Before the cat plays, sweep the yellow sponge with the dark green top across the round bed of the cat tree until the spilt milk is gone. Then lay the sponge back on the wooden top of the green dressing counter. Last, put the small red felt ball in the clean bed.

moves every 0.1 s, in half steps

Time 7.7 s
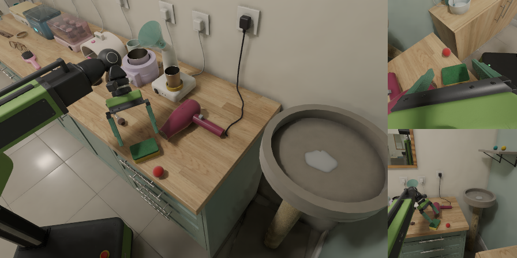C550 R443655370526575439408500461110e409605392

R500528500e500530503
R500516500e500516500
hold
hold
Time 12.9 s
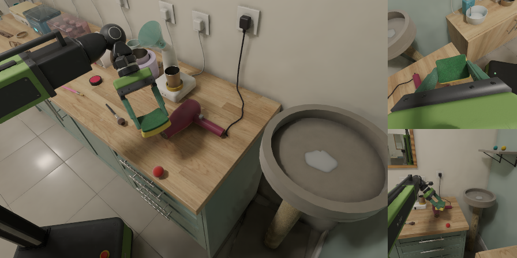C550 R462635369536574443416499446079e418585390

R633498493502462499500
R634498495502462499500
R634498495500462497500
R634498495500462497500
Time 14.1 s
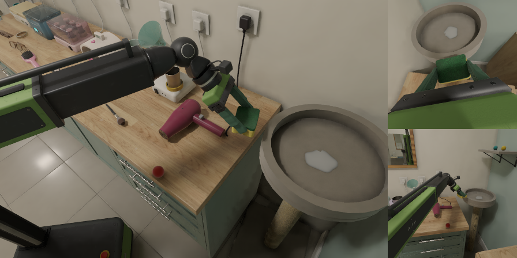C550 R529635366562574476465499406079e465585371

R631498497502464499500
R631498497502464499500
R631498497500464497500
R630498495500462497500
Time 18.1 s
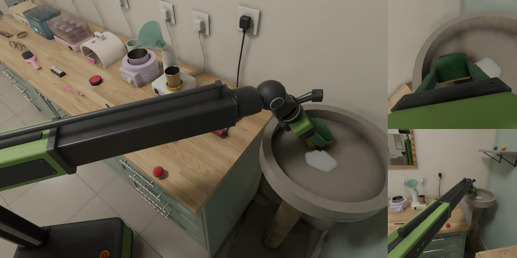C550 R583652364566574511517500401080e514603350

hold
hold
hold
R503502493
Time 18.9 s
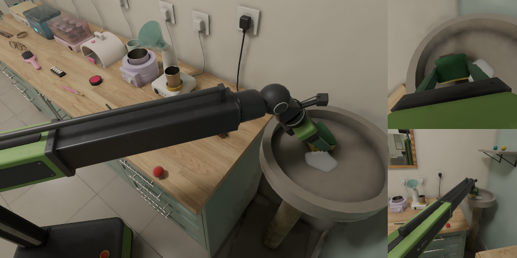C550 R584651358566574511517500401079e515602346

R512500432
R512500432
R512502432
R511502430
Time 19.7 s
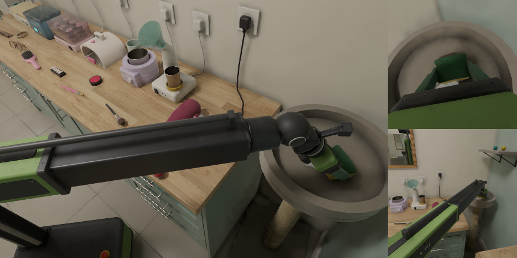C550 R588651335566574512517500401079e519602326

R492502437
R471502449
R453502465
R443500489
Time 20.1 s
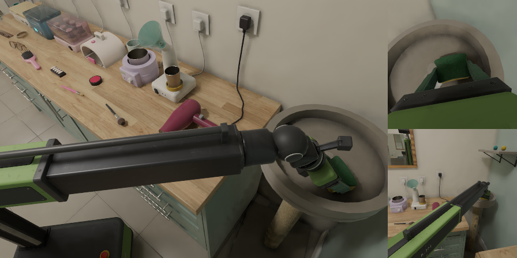C550 R584651328566574512517500401079e515602318

R441500510
R453502534
R469502552
R481502563
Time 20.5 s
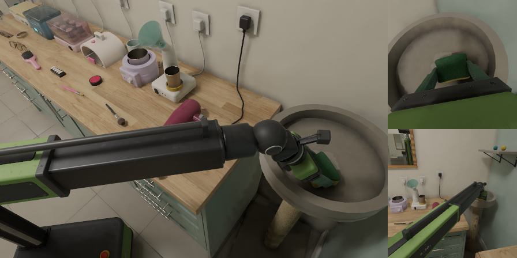C550 R575651333566574511517500401079e506602322

R488502565
R489502567
R489502567
R489502567
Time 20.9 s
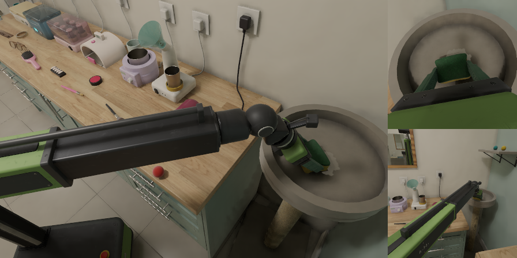C550 R573651343566574511517500401079e504602332

R489500567
R491500566
R491500563
R493502549
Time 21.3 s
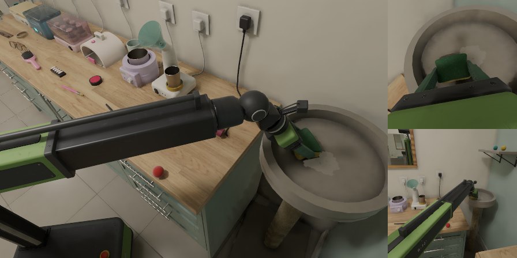C550 R571651355566574511517500401079e502602342

R494502536
hold
R500500510
hold
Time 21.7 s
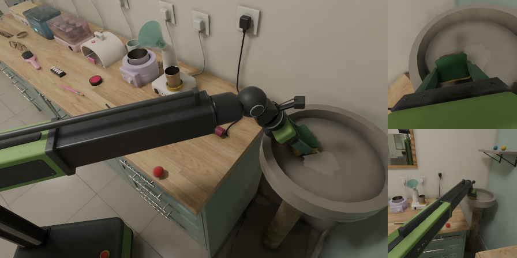C550 R570651358566574511517500401078e502602345

hold
hold
R499494508e499494506
R501500502500500500500e500500500
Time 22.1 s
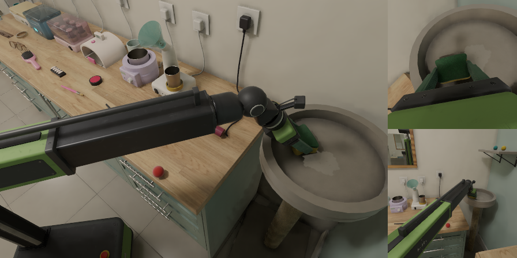C550 R570651358566574511517500401078e502601345

hold
hold
hold
hold
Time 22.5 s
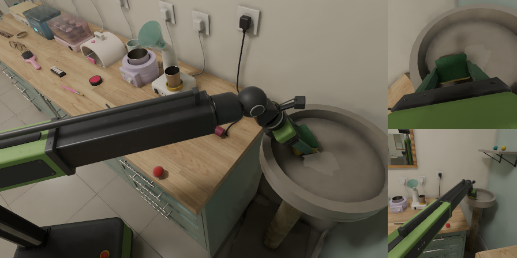C550 R570651358566574511516500401079e502602345

hold
R500492500e498490501
R500476500e498474501
R500454500e496458501
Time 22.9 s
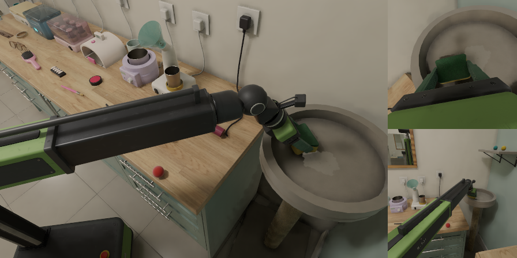C550 R570649358566574511517500401079e502600345

R500438500e494448499
R500432500e492444499
R500434500e494444499
R500442500e500446500
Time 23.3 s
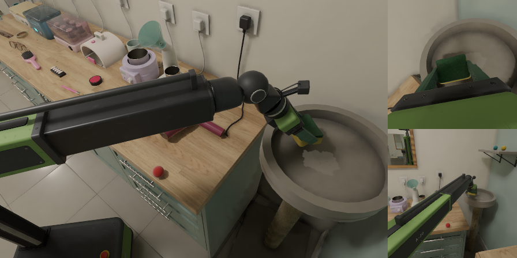C550 R570638358567573511517500401079e501590345

R502458499e506452501
hold
R500492500
hold
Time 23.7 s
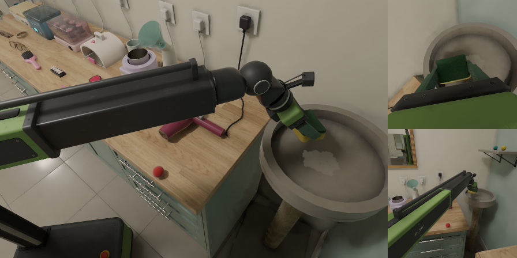C550 R570634358566574511517500401079e502584345

hold
hold
R486500501500504500500
R465500503500510500500
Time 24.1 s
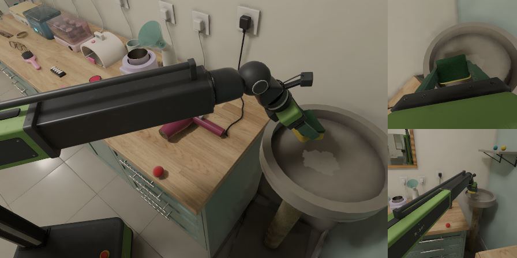C550 R569634358566574510516500401079e501585345

R431500508500520500500
R405500512500530500500
R385500514500536500500
R376500513500538500500
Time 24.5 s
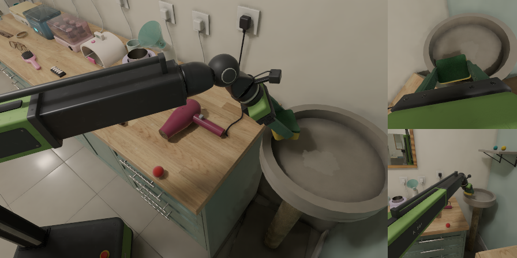C550 R555634360567574501501500400079e486585352

R372500514500540500500
R372500514500540500500
R370500515500540500500
R369500513498540501500
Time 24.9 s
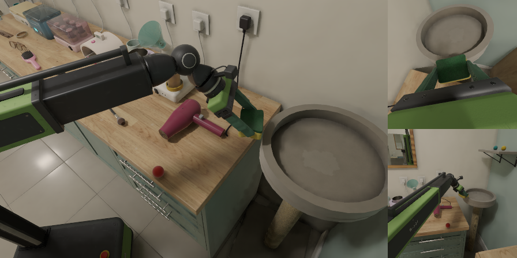C550 R529634363565574483474500403079e465585363

R369502513500540503500
R368502516500540503500
R368502516500540503500
R367500514498540501500
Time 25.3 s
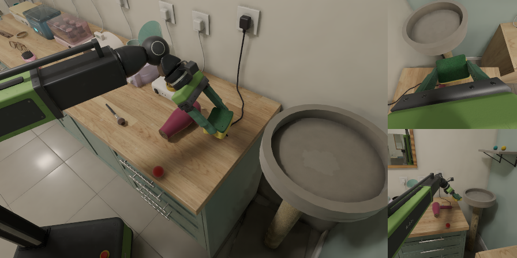C550 R506634366559574468452500412079e447585373

R367500514500540500500
R367500514500540500500
R367502514500540503500
R366502515500540503500
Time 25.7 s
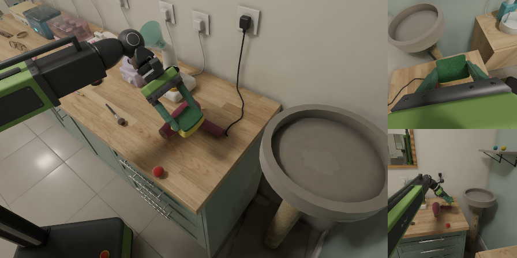C550 R483634368550574455433501426079e431585382

R367502517500540503500
R367500517500540503500
R367500517500540503500
R371502516500538503500
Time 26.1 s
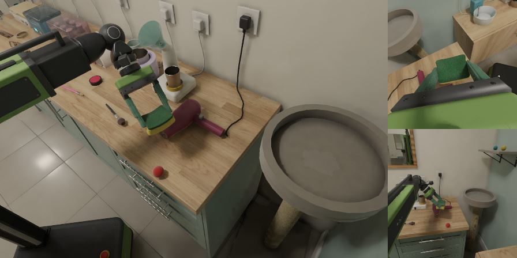C550 R462634371540574445419501442079e417585390

R386502516501534502500
R405502512501530502500
R431500510500522503500
R455500506500514503500
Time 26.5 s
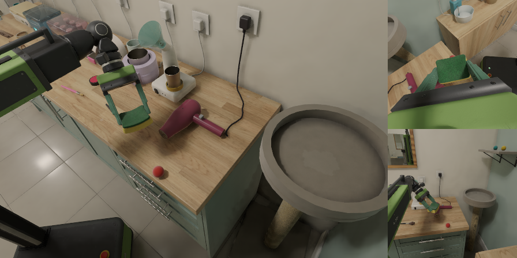C550 R443634373529574439409501458079e408585395

R476500505
R490502503501504502500
R498500501
hold
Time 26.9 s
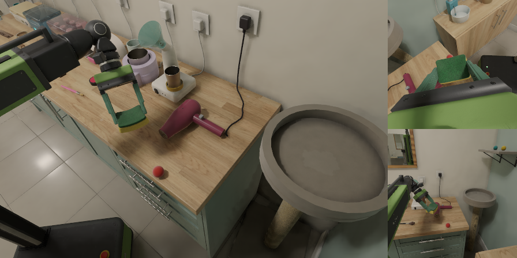C550 R441634373527574438408500460079e407585396

hold
R500500500
R500506500
R500518500e500518500
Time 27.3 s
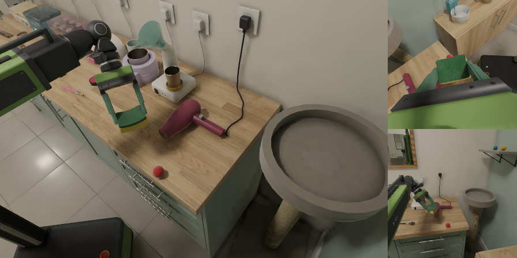C550 R441635373526574438408500460079e407585396

R500534500e500534500
R500548500e500546497
R500562500e501552494
R500568500e503554493
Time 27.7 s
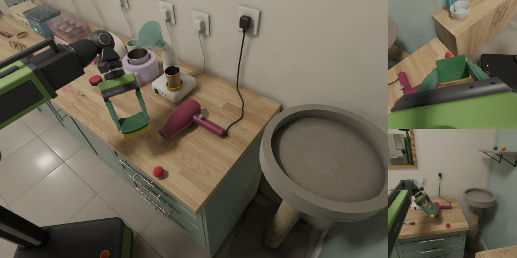C550 R441643373526575439408500460079e407592395

R502564499e501554494
R500562500e500554497
R500562500e500554497
R500562500e500554500
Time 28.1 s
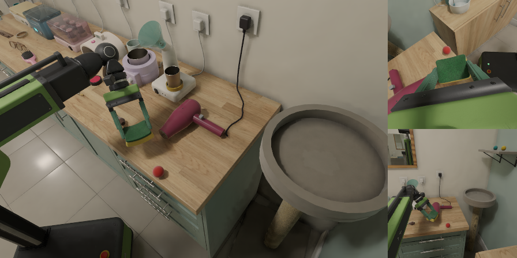C550 R441654373526575440408500460079e407602395

R500562500e502554499
R501560502e500554500
R501560502e500554500
R500560500e500554500
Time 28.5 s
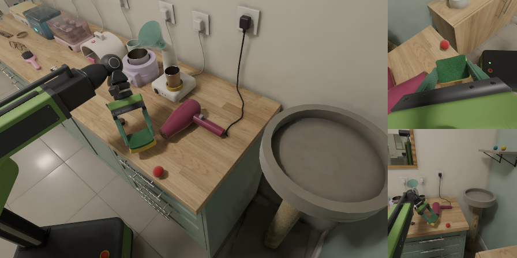C550 R441664373526575440408500460079e408612395

R500560500e499554498
R500554500e498554501
R500544500e497550507
R500528500e498534504
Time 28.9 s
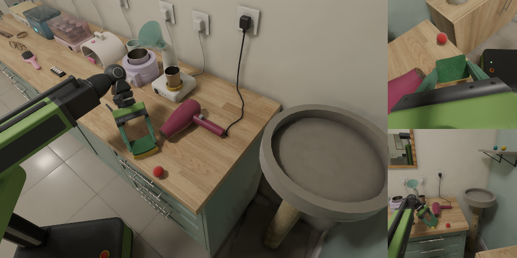C550 R441672373526574439408500460079e407622395

hold
hold
hold
R500500500500500500531
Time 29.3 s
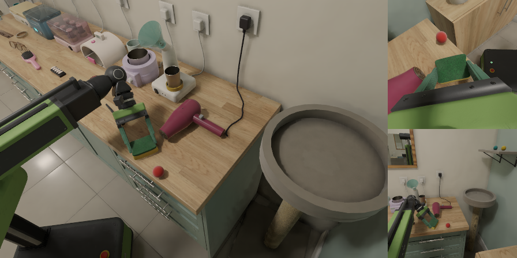C550 R441673373527574438408500460081e407623396

hold
hold
hold
hold
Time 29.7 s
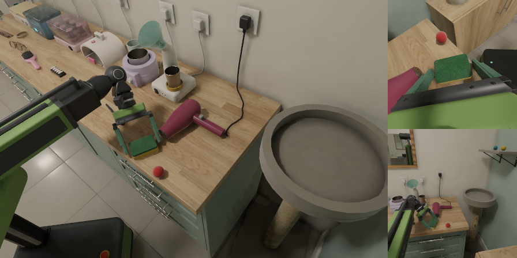C550 R441673373527574438408500460110e407623396

hold
R500496500
R500486500e500486500
R500470500e500470500
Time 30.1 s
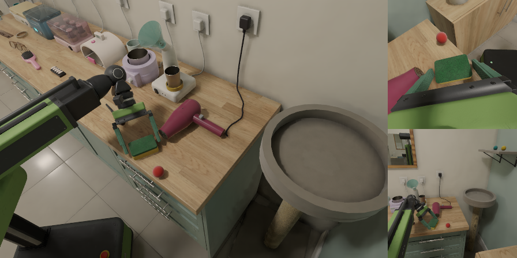C550 R441672373527574438408500460110e407623396

R502452499e500456503
R502436499e499448506
R500432500e497446507
R500434500e498446504
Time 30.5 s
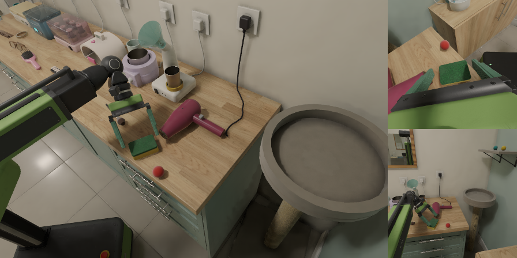C550 R441663373527573437408500460110e407614396

R500438500e498446501
R500438500e500446500
R500438500e500446500
R500440500e500446500
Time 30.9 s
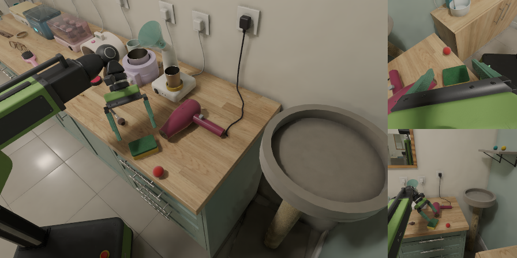C550 R441653373527573437408500460110e407604396

R500450500e501446494
R500466500e503458493
hold
hold
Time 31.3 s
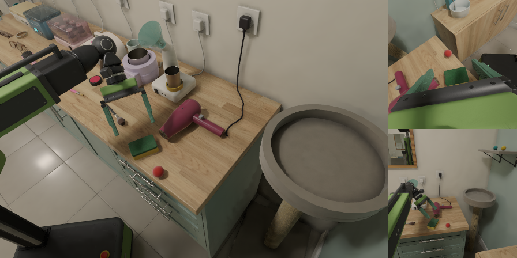C550 R441646373527574438408500460110e407596396

hold
hold
hold
R506506491504500502462
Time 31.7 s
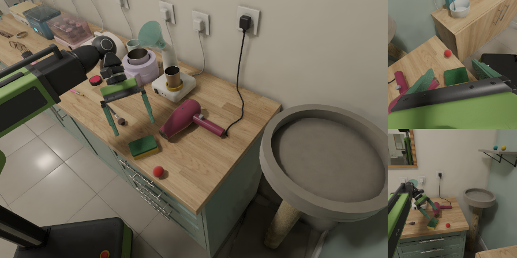C550 R441646373527574438408500460110e407597396

R513516481511500505500
R525532460521500509500
R535544445529500513500
R541548434535500514500
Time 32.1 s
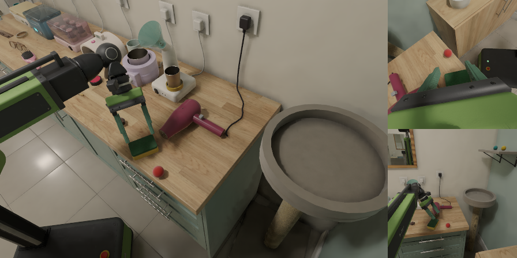C550 R446652366522583448408499461072e412597386

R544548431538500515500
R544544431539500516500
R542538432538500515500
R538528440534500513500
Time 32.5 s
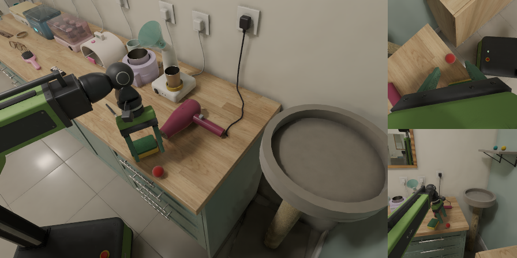C550 R453659355514593466408499461072e422597364

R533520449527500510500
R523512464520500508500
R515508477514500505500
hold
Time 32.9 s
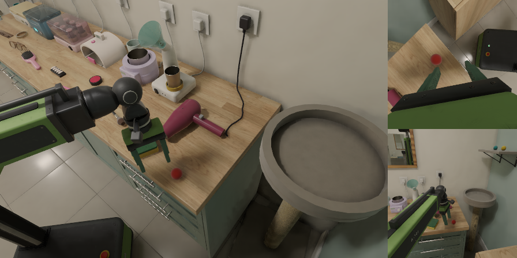C550 R457662348508598481408500461072e429597350

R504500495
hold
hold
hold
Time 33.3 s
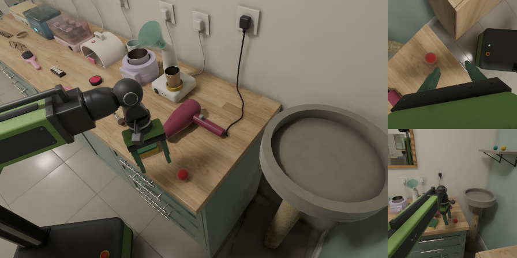C550 R458662347508598481408500461072e429597349

R513502498504500502500
R529504496508500504500
R559506492516500508500
R579506490521500509500
